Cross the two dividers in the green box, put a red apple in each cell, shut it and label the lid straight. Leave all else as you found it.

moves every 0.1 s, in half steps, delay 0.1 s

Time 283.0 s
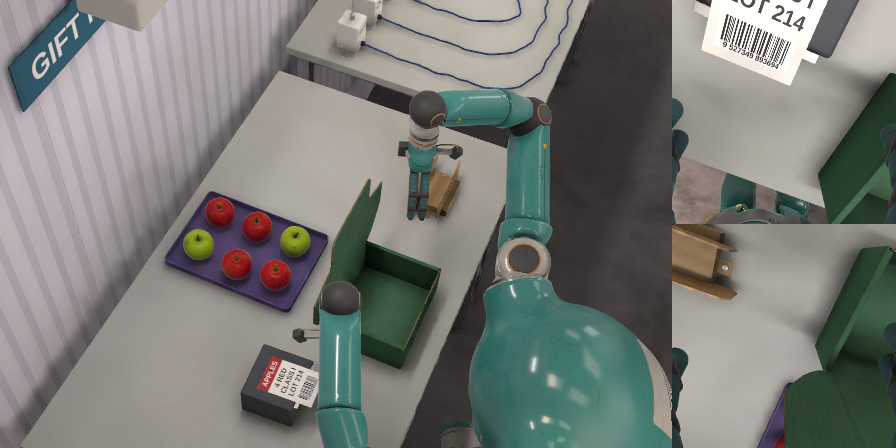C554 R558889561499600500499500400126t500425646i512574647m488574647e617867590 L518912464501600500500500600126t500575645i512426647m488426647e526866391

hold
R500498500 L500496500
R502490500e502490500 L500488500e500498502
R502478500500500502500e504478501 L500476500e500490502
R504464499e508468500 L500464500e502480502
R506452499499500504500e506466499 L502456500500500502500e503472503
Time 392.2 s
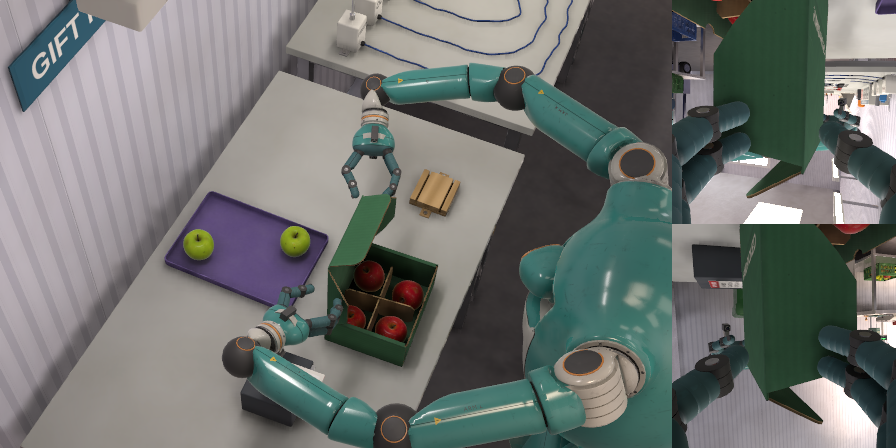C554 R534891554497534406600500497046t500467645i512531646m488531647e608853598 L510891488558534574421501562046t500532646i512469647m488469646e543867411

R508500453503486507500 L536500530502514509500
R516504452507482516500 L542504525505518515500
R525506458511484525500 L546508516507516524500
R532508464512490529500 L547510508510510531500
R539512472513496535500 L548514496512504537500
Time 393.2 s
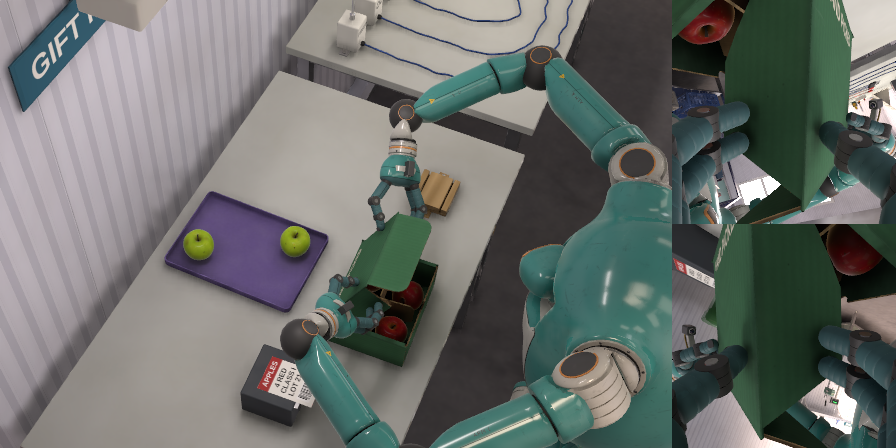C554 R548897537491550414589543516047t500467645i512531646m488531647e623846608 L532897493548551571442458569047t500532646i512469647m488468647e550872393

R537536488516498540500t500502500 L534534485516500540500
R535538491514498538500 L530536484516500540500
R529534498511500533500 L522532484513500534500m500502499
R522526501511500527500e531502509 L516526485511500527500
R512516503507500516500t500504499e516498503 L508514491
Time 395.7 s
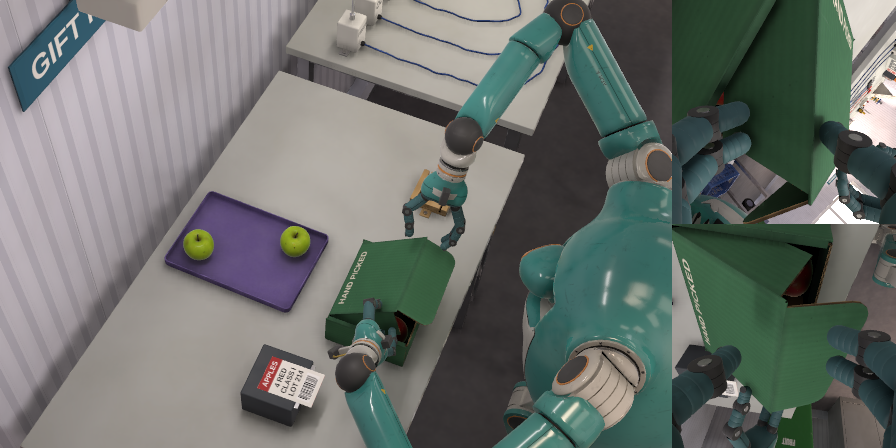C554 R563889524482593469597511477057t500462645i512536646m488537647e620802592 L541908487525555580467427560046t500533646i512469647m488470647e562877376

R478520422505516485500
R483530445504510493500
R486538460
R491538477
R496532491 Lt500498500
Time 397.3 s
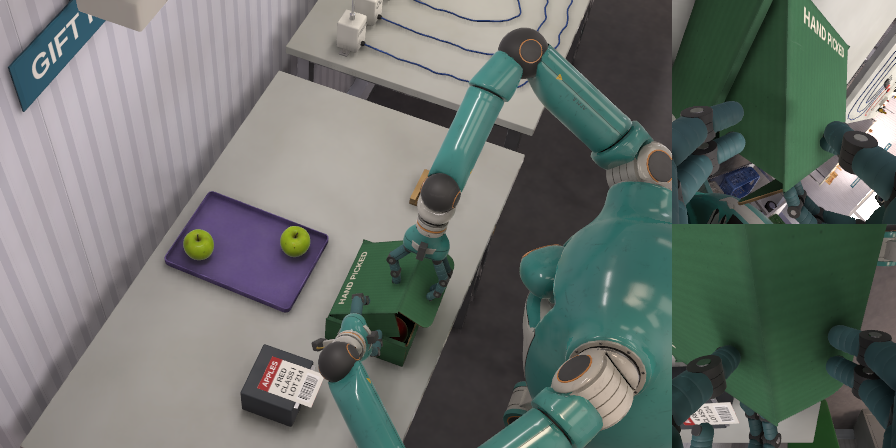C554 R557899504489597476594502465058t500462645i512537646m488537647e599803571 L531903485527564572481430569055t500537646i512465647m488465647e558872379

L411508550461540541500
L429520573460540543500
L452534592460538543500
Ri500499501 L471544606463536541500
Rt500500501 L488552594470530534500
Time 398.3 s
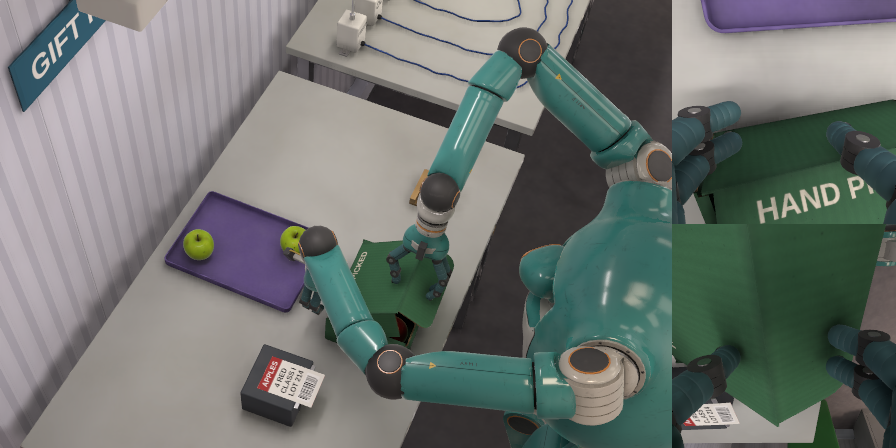C554 R557899504489597476594502465058t500462646i512537647m488537647e599803571 L513924513508598519549480585057t500538646i512464647m488463647e541863436

Ri500499499 L515512495
L507504497
hold
Ri500501500
Rt500501499
R498506502503500505500
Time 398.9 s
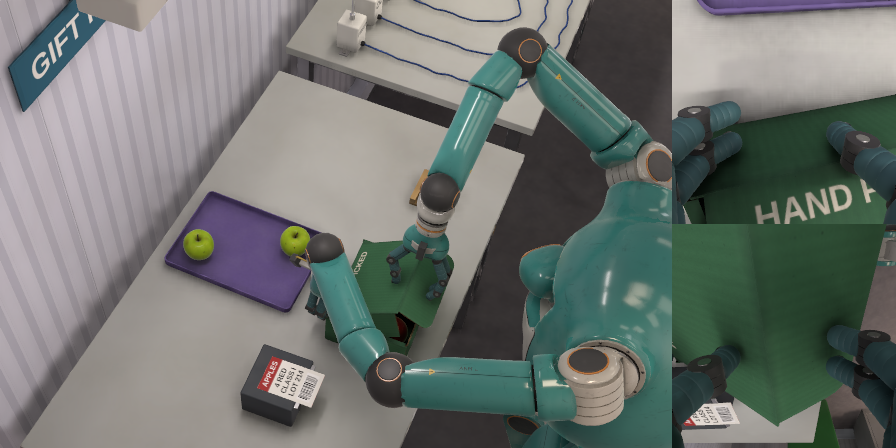C554 R557899504489597476594502465058t500462646i512536646m488537647e599803571 L515926512507598520549479585057t500538646i512464647m488463647e542865433

R495512503507500516500
R493516505509500523500t500501500
R490520506511500527500i500499500e502458443
R488522508508500522500e500466445
R484522509505500515500t500499500i500498500e493488464 L500500500
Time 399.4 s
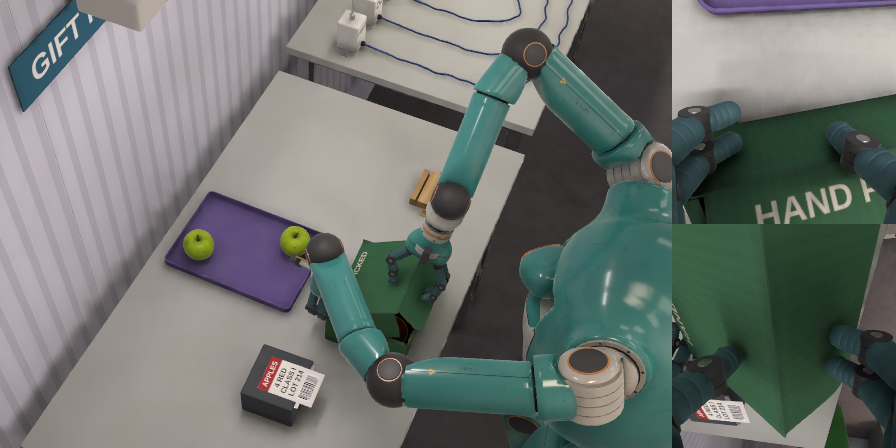C554 R555902505475595482592518465057t500463645i512538647m488537647e600796563 L515926512507598520549479585057t500538646i512464647m488463647e542865433

R482522508504500509500
R484524509
R493524505503500507500i500497500
R504528501506500511500
R511530496505500513500i500496500
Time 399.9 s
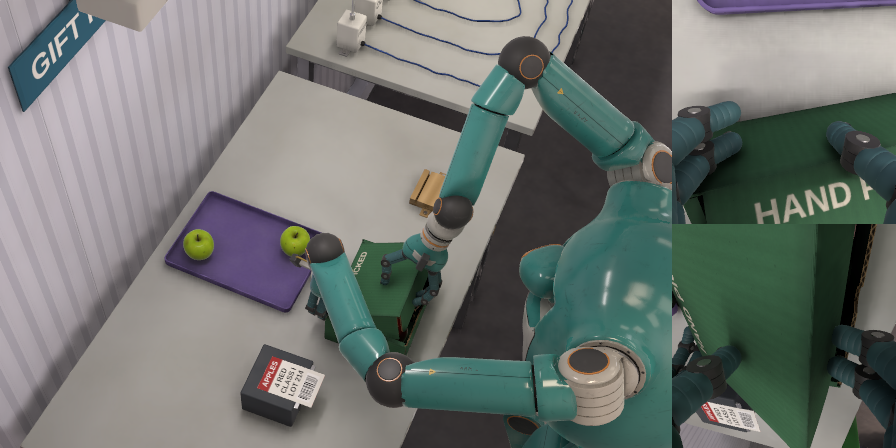C554 R552908507466593485590527466059t500462645i512539646m488537647e597797557 L515926512507598520549479585057t500538646i512464647m488463647e542865433

R513528495504500511500t500500501
R516524493500500502500t500500501i500498500e487522501
R518522494496500491500t500505500i500496500m500497500e493508494
R516520493494500480500t500509499m500495499e495502493
R516520493490500471500t500509499i500496499e496506501
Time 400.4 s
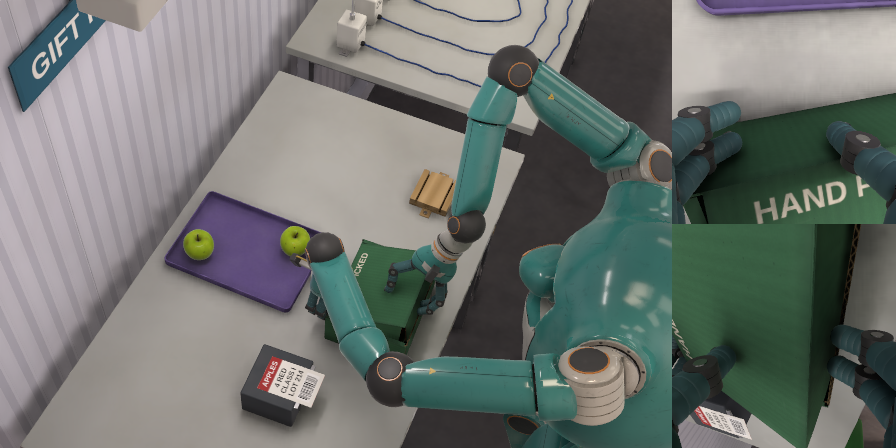C554 R555914505462591486589532467062t500458646i512538647m488537647e594802558 L515926513507598520549479585057t500538646i512464647m488463647e542865433

R509512496488500469500t500502500i500501500m500502500e498516518
R503510497486500468500i500501500e496542546
R502514498486500468500
R502518500488500471500t500499500i500501500
R502516500492500480500
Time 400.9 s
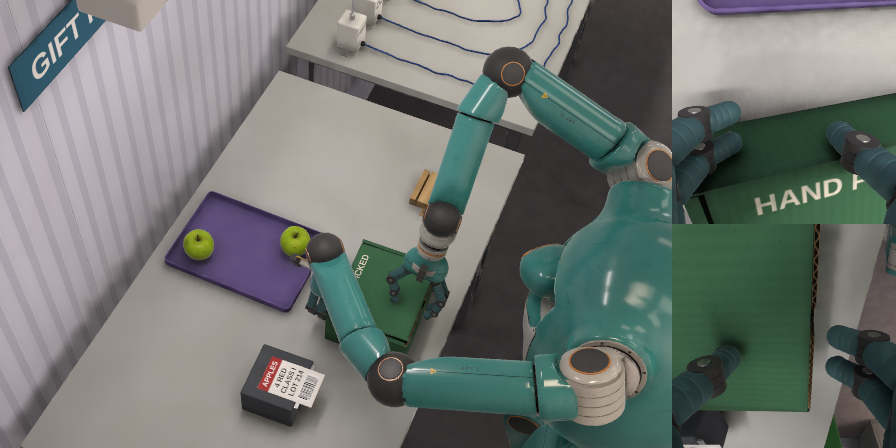C554 R558918504488596477593503465058t500461646i512536647m488537646e593810565 L515926512507598520549479585057t500538646i512464647m488463647e542865433

R504520499496500489500
R504524499t500500501
hold
hold
hold
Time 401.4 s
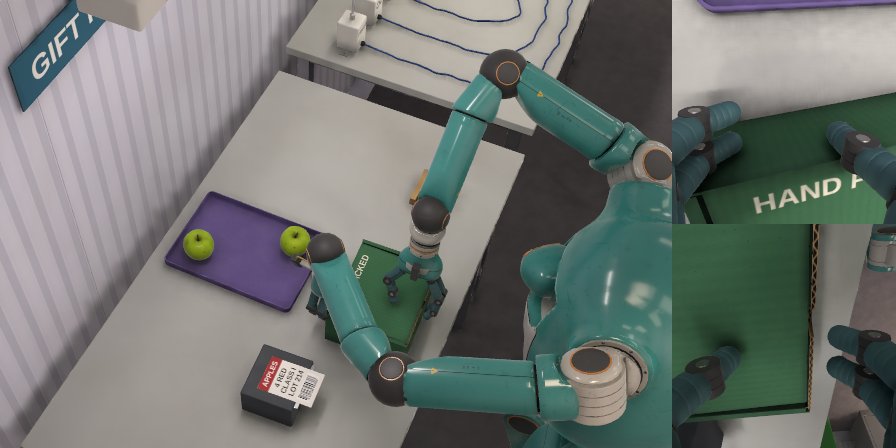C554 R558918504494596474593496464058t500462644i512537647m488537647e592815569 L516926512507598520549479585057t500538646i512464647m488463647e542865434

R506506499t500499502 L493482503
R506488501t500503502i500496500m500496500 L487462503500498500500
R497468512497498493500t500505501i500495500m500495500 L482446496499492494500
R486450526t500505500i500495500m500495500 L484442488501486486500t500496500i500504500m500504500
R478458544495500497500t500506499i500495500m500495500 L489456473502472474500t500488500i500512500m500512500
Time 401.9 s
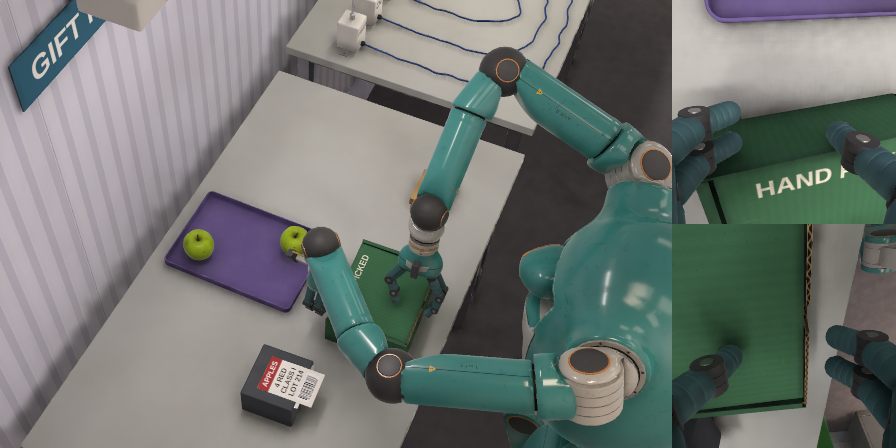C554 R558915505496596473593494465053t500464646i512534647m488535647e593814571 L513920512509598520546478586057t500538646i512464647m488463647e541862434

R473472558494500499500t500506499i500495500m500495500 L493474456502460464500t500488500i500512500m500512500
R468482565494500499500t500506500i500495500m500495500 L496486444501454457500t500488500i500512500m500512500
R466484564494500499500t500505500i500495500m500495500 L498486442504450454500t500495499i500504499m500504499
R466484564494500499500t500505500i500495500m500495500 L499488440504448452500t500497500i500503500m500503500
R468484563494500501500t500505500i500495500m500495500 L499488436503448449500t500495498i500504499m500504499
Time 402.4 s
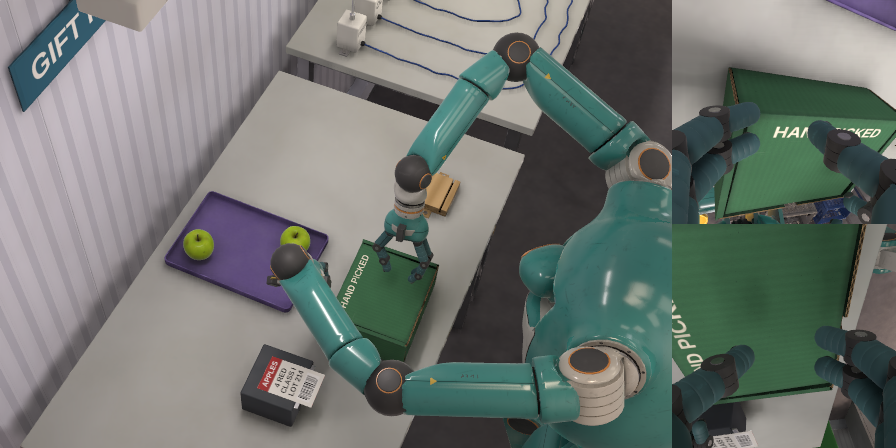C554 R550907520497595469593491465039t500472646i512528647m488528647e601817584 L512912501531590530503468595030t500524646i512477647m488477647e541861426

R468484563494500501500t500505500i500495500m500495500 L499488438502450451500t500488497i500509498m500509498
R468486565496500499500t500505500i500495500m500495500 L499488438502450451500t500498500i500501500m500502500
R466484564496500499500t500505500i500495500m500495500 L501488439504448452500t500494499i500505499m500505499
R468486563494500501500t500505500i500495500m500495500 L501490437504448452500t500506502i500497501m500497501
R473488551t500505500i500495500m500495500 L503490439502450451500m500497501
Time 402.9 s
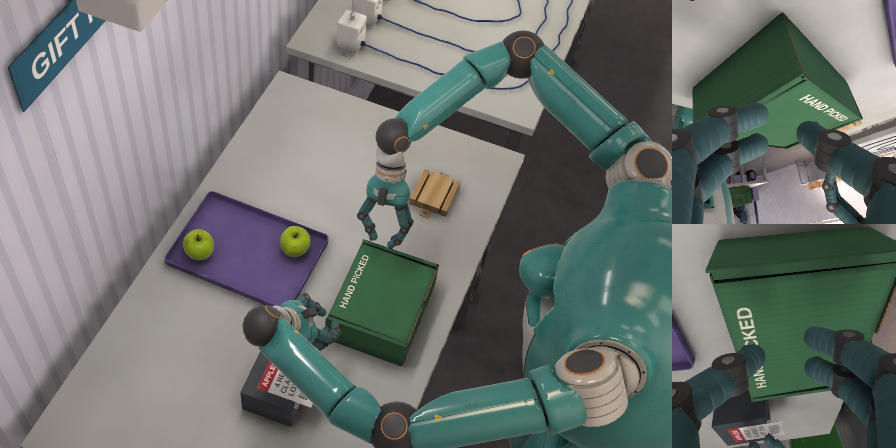C554 R541902537498593464593489466024t500479645i512521647m488521647e605822591 L513907485548570553445477580019t500517644i512481646m488482646e543867408

R480492537498500500500t500505500i500495500m500495500 L502490441503450449500
R490496518498500500500t500505500i500495500m500495500 L504492444505450450500
R497500505t500505500i500495500m500495500 L504498446507452448500
Rt500505500i500495500m500495500 L505500450509454447500
R500500500t500505500i500495500m500495500 L506504454511454447500
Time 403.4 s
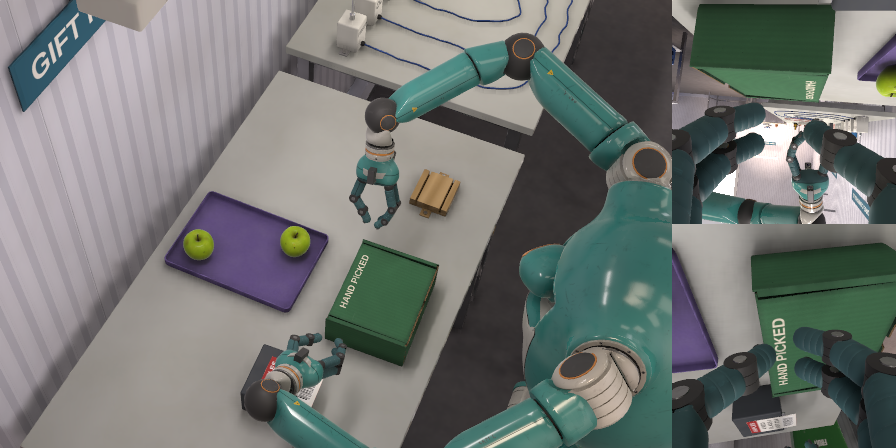C554 R536900546498592461593488466010t500487645i512514647m488514647e606825593 L513904470544545578411509545025t500522645i512480646m488479647e553873388

Rt500505500i500495500m500495500 L507506459513456448500
Rt500505500i500495500m500495500 L508508461516456446500
Ri500495500m500495500 L508510463516456446500
Rt500503499i500498499m500498499 L508512465516458446500
Rt500508496i500493497m500493497 L509512467518458447500
